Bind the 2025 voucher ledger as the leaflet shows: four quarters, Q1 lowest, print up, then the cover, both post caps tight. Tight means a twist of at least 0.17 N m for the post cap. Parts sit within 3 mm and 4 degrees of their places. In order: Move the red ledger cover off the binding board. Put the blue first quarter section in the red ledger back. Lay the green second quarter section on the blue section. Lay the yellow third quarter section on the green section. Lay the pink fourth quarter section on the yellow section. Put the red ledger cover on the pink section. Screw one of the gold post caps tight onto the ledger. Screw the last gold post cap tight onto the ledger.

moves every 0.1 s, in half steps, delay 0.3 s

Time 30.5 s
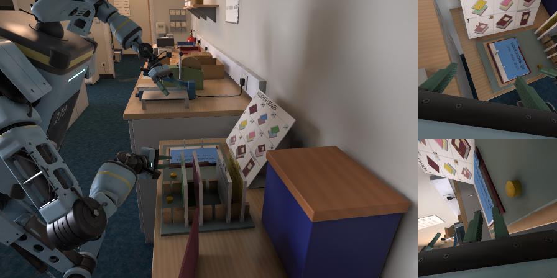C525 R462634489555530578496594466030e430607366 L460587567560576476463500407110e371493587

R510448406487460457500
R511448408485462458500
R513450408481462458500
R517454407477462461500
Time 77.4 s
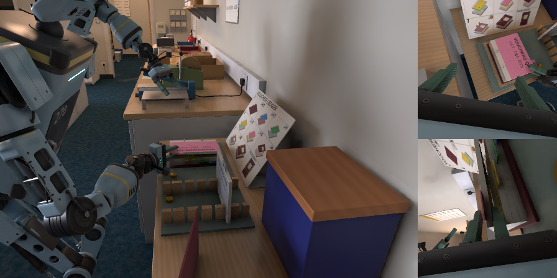C525 R467632510559507580499600492020e414623392 L460587567560577477463500407110e371493587

R479500464502510502500
R479500462500514500500
R481498462500514500500
R481498464500512500500
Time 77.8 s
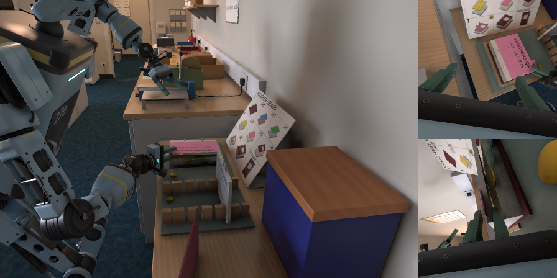C525 R465633506561509578495600493020e410624387 L460587567560577476463500407110e371493587

R484498470500510500500
R492500483500506500500
hold
hold
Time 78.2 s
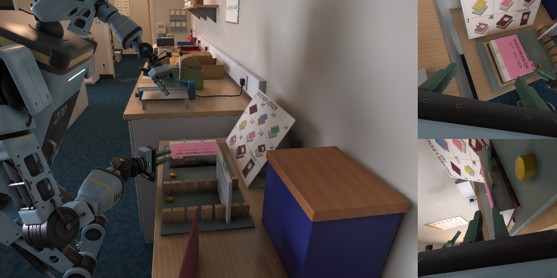C525 R460632498568509572494600494020e402625383 L460587567560576476463500407110e371493587

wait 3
R500502500
hold
R500502500
hold
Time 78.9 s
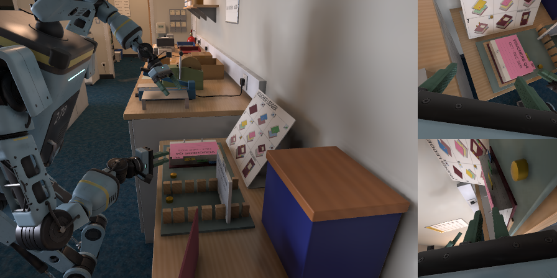C525 R460633496570509571494600494020e401625383 L460587567560577477463500407110e371493587

hold
hold
R502498488498496496510
R505494473495492495500
R508486453493486491500
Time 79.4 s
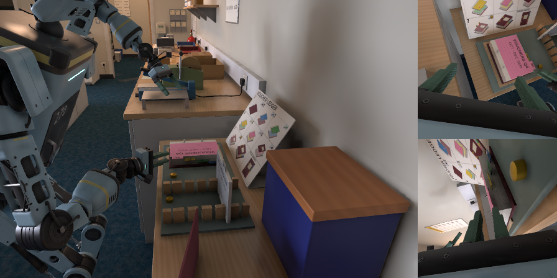C525 R460633496570509571494600494020e401625383 L460587567560577477463500407110e371493587

R510482436490480487500
R512480422486474486500
R515476413484472484500e551426391
R517476407484472484500e543414392
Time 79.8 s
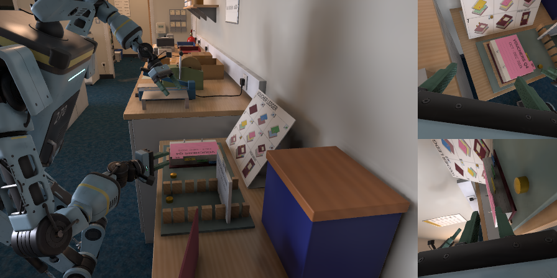C525 R461631487563509577501599488030e407621370 L460587567560576476463500407110e371493587

R516476403482470484500e529410398
R517476397476468485500e518402403
R519476391474468483500
R520474387472466483500
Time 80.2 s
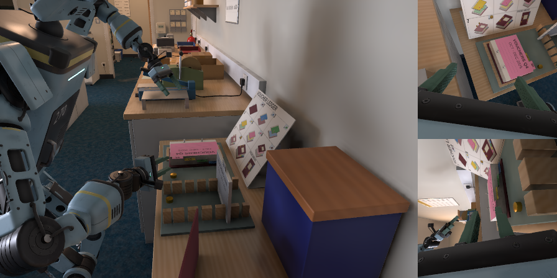C525 R464626467547513587516596477030e415603347 L460587567560576476463500407110e371493587

R520476385470466484500e488406433
R524476384470468484500
R521480382470468484500
R523474380471470481500
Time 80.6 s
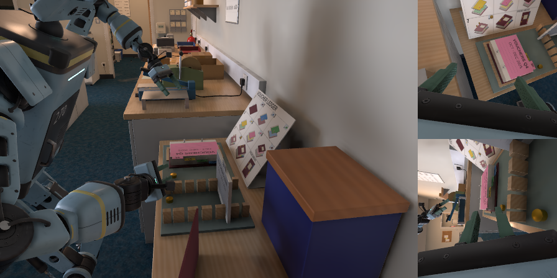C525 R468620442527528592535586464030e415581329 L460587567560576476463500407110e371493587

R521474380473470481500
R521476382477470481500
R521476382481472480500
R521474378483472480500
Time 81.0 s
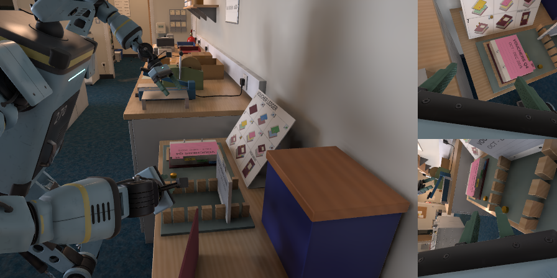C525 R472615416511546588554572456030e410565321 L460587567560576476463500407110e371493587

R521474378485474478500
R521474380487474475500
R521476380487474475500
R521478378489476475500
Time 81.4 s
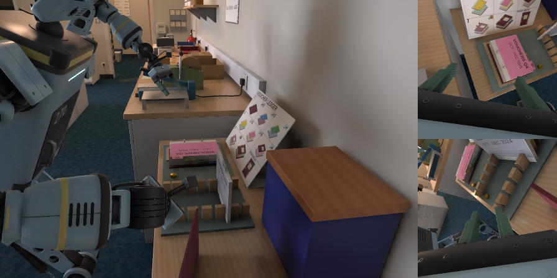C525 R477610390502556583573556461030e407556318 L460587567560576476463500407110e371493587

R521480378491478473500
R521482378490478471500
R523486378490480469500
R525492378490480467500
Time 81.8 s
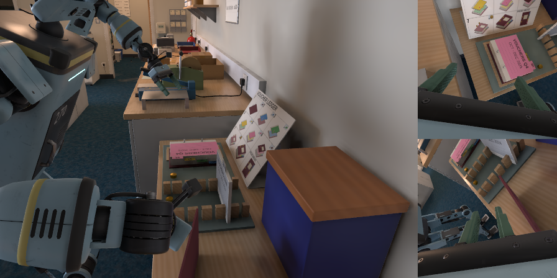C525 R480604364499563578588538471030e406552318 L460587567560576476463500407110e371493587

R524500386492482467500
R525522414492484469500e530520512
R524542451493488473500e524520511
R519544492496492482500e513520508
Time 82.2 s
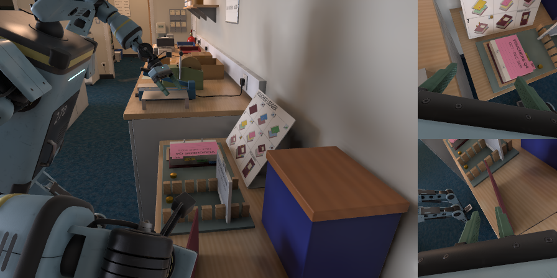C525 R485602338503568573598514483030e409556319 L460587567560576476463500407110e371493587

R508540517e503520506
R505526522e500510502
R504516514
R503506508
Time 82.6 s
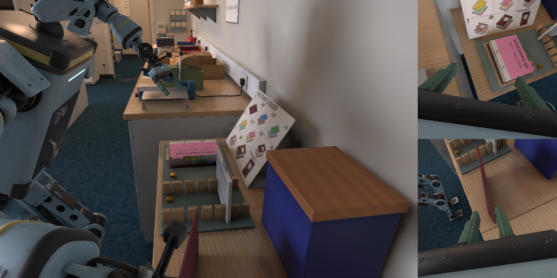C525 R488610333508570571599500489030e413559321 L460587567560577477463500407110e371492587

R500502504
hold
hold
hold
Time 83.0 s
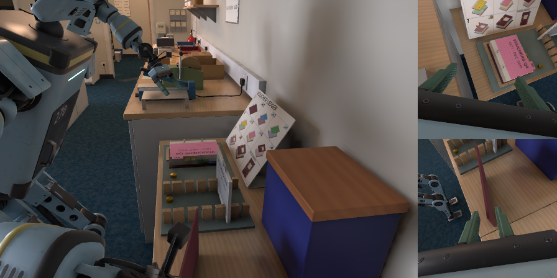C525 R489612335508570571599500489030e413560321 L460587567560577477463500407110e371493587

R499512510
R501522522
R502530532
R504534534
R504530530
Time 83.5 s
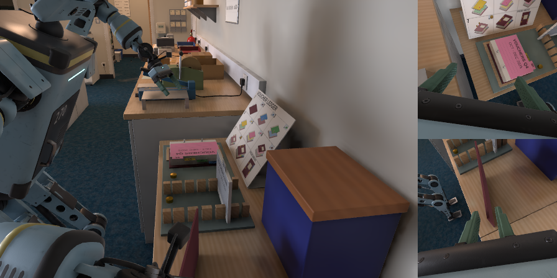C525 R489614337508570571599500489030e412560321 L460587567560577477463500407110e371493587

R503522522
R501512512
hold
hold
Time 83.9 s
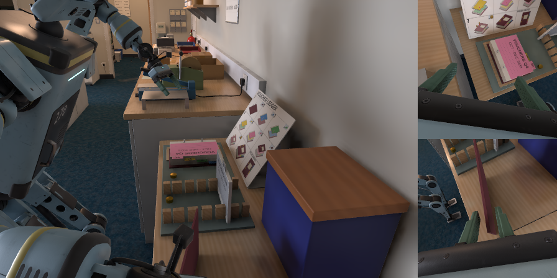C525 R489620343508570571599500489030e412563321 L460587567560577477463500407110e371493587

R500498498500502500470
hold
R500500500
hold
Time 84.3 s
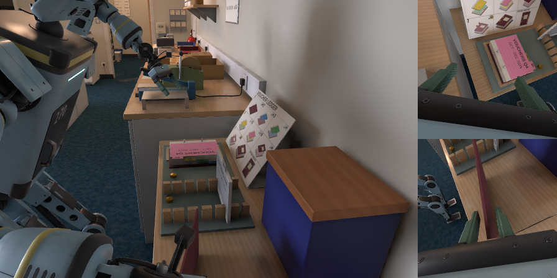C525 R490621344508570571599500489030e412563321 L460587567560577477463500407110e371493587

hold
hold
hold
hold
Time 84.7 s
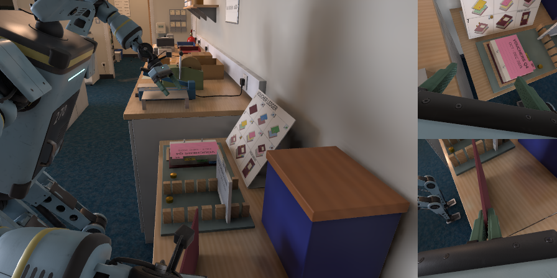C525 R490621344508570571599500488005e412563321 L460587567560577477463500407110e371493587

R500486500
R500466502
R501438506
R498422516504500503500
R495424553513504510500
R492438594522510517500
R489458620527512521500
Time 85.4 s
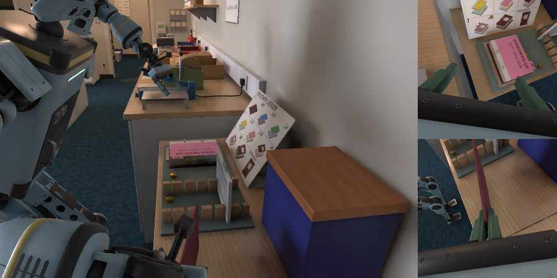C525 R490612345508570571599501488005e410558320 L460587567560577477463500407110e371493587

R486474629529512525500
R486488631532512526500
R486494631532514526500
R486498631530516527500
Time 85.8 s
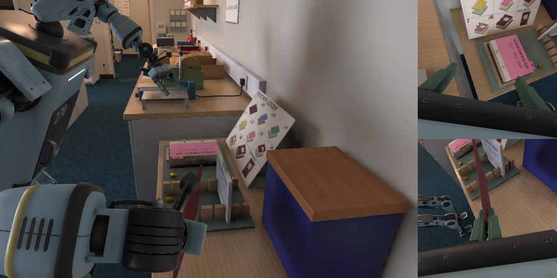C525 R488600366505559580597516482005e409556319 L460587567560577477463500407110e371492587

R486500631530516527500
R486502631530516527500e518540516
R486502629530516527500
R486504627530516527500
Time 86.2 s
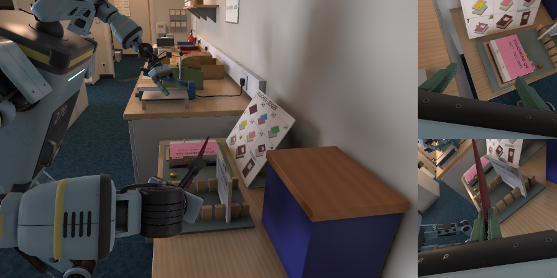C525 R485599394505541591589539478005e411562321 L460587567560577477463500407110e371492587

R486506627528518527500
R484506629528520527500
R484506627528520527500
R484510627528520527500
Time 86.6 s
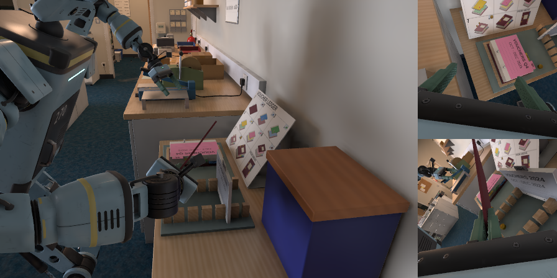C525 R482599422510523597577560478005e415574326 L460587567560577477463500407110e371492587

R484510627528522527500
R483512625526522527500
R481512625524522529500
R481514625522522530500
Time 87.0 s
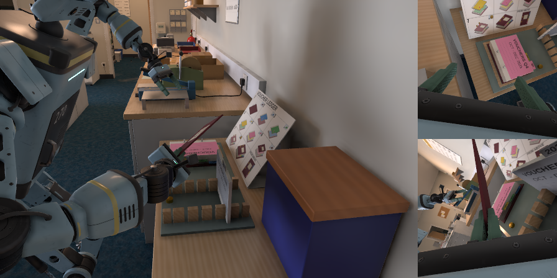C525 R479601449521507597560578482005e420589337 L460587567560577477463500407110e371492587

R479518624518524530500
R479522622514524531500e508570614
R479526620510524531500e495568622
R479536618506522531500
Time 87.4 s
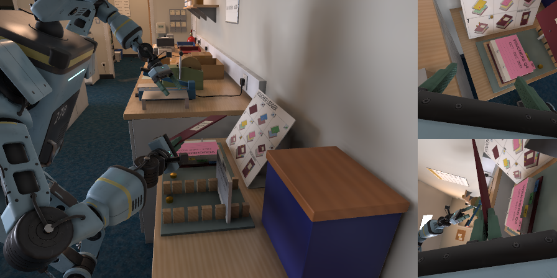C525 R475603476537497593538592488005e425605356 L460587567560577477463500407110e371492587

R479546609504522530500
R483560589503518524500
R486568564500514518500
R492564533499508510500
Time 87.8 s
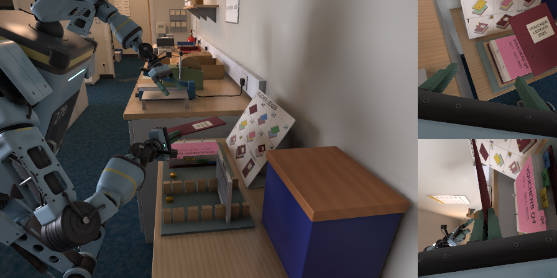C525 R471610501553502585514598489005e422618383 L460587567560577477463500407110e371492587

R496552513
R498536502
R498520500
R500508500
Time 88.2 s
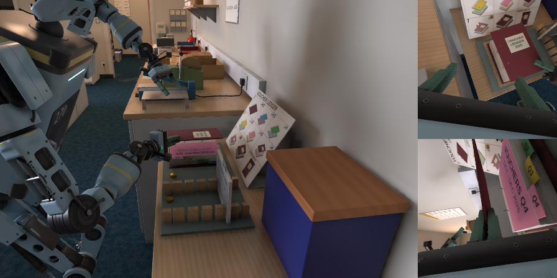C525 R469623512560508580502599489005e412624395 L460587567560577477463500407110e371492587

R500504500
hold
hold
hold
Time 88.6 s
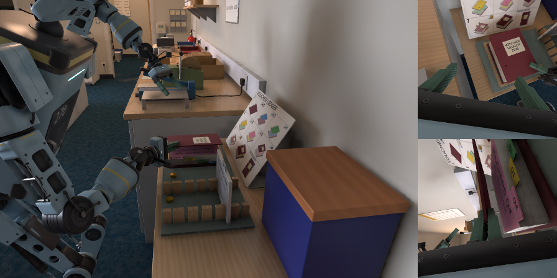C525 R469627512560508580502599489005e410624396 L460587567560577477463500407110e371492587

R500500500
R498504500
R498508500
R500508500
R500506500
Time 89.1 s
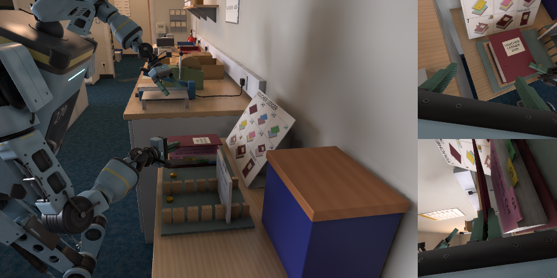C525 R469627512560508580502599489005e409625396 L460587567560577477463500407110e371493587

R500506500
R500506500
R500508500
R500510500
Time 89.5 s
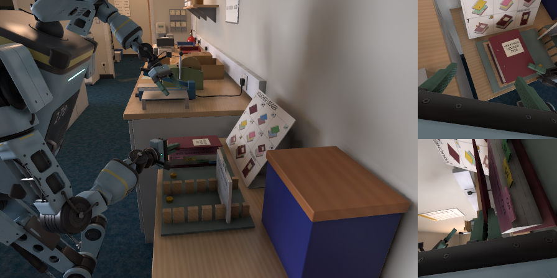C525 R469629512560508580502599489005e408625396 L460587567560577477463500407110e371493587

R500510500500500500500
R498510500
hold
hold
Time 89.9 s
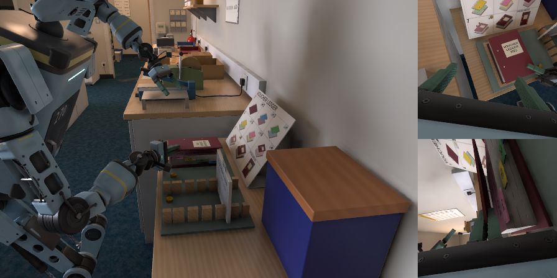C525 R469631512560508580502599489005e406626397 L460587567560577477463500407110e371493587

R500500500
hold
R500500500500500500510
R500496500
R500496500
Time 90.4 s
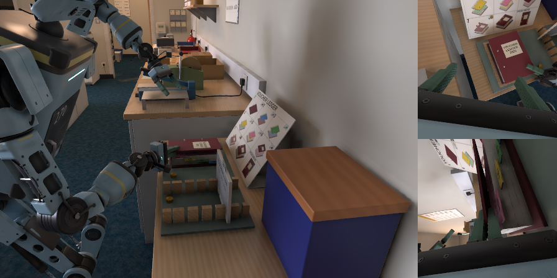C525 R469632512560508579502599489005e405626398 L460587567560577477463500407110e371493587

hold
R500502498
R495500491496498499500
R488500483493498495500
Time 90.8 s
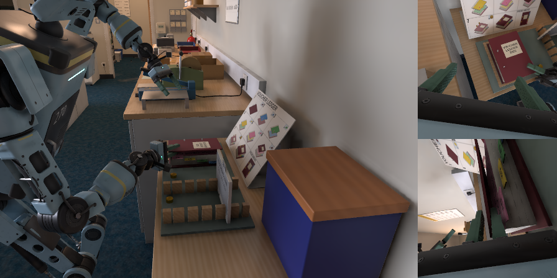C525 R469631513560508579502599489015e406626397 L460587567560577477463500407110e371493587

R485498474495502495500
R482498468498504498500
R484498466498506500500
R484500466500506500500
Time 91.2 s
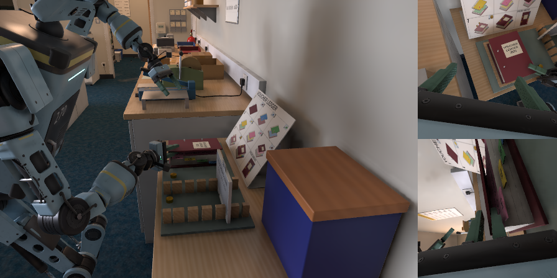C525 R467631510560509579504599486015e406626393 L460587567560577477463500407110e371493587

R484498468500506500500
R486498471500506500500
R492498483
hold
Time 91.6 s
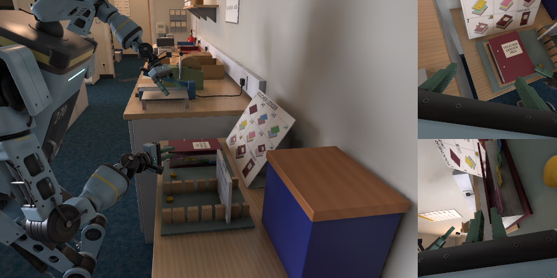C525 R463631503563510577503599485015e401626387 L460587567560577476463500407110e371493587

hold
hold
R504500483500502500500 L501502490490500497500
R509496463498502502500 L501504480479500493460
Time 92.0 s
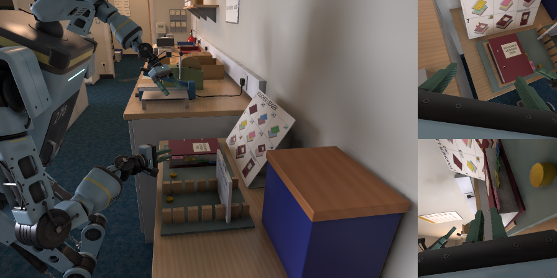C525 R462630500565509575503599485015e398627386 L460587567560576477463500407110e371493587

R515494440496504502500 L502506471468500490460
R522490419497506504500e519478425 L505506463460500489460
R527490396495508507500e521466407 L507508457456500489460
R532486383493508507525e519456397 L508508453454500490473
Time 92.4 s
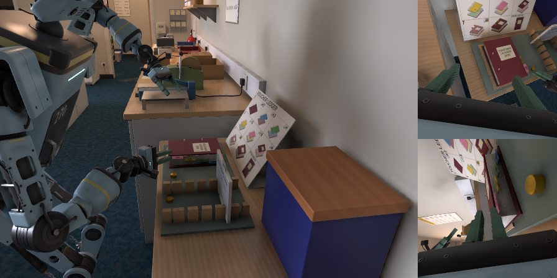C525 R464630492566511574502599484015e399625379 L461588563563570466463489408086e366502594

R533486377491510507500e513446396 L512510448451502494500
R531490377491510507500e511438398 L513514442447504497500
R533490377489510509500e510428402 L512514436446506503500
R533492377487510510500e508420406 L509516430445508511500
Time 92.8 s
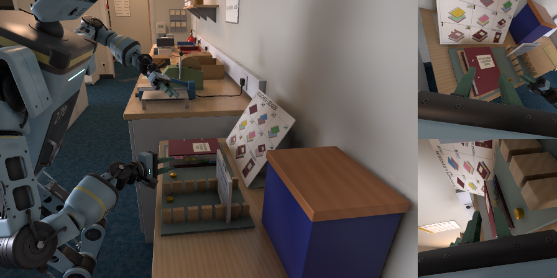C525 R469627468570519569495598479039e403616358 L462590553567550445461460417044e360528604

R533490375485510510500e505412413 L506516435454506522500
R531494375485512510500e502404419 L504518437466504531500
R529492375483512512500e501398427 L505516441476504533500
R529492377483512512500e498394436 L505518445484502536500
